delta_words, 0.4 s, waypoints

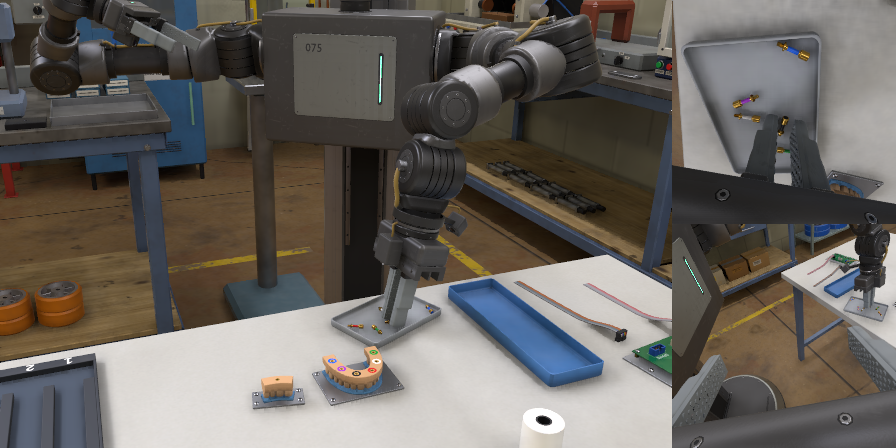R -271 140 1212, 89 42 -18, -15 -10 -98, 110. L 82 462 827, -20 97 -11, 43 -1 -90, 13. Camera 480, 0 37 93, 100 0 0

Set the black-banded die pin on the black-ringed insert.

R left 1 L right 4 up 5 away 2 tipnear 13 ccw 4 tipleft 26
